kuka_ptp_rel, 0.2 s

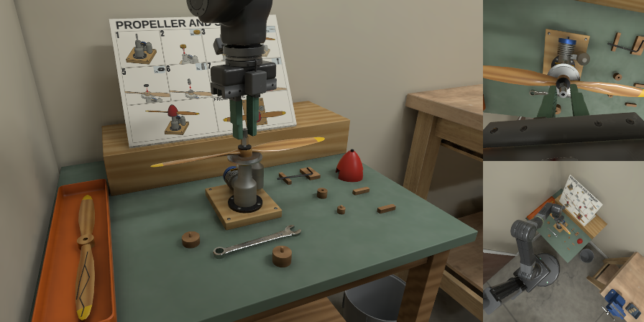R joints -27 44 75 0 61 -167, 585 193 178, 0 0 -100, 24 -97 0, 21. Torso joints 494. Base. Camera 17 411 396, 85 -32 -42, -35 -94 -1

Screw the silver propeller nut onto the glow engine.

PTP_REL {A1 0.00, A2 0.00, A3 0.01, A4 0.03, A5 0.02, A6 0.05}
GRIP(0.0)
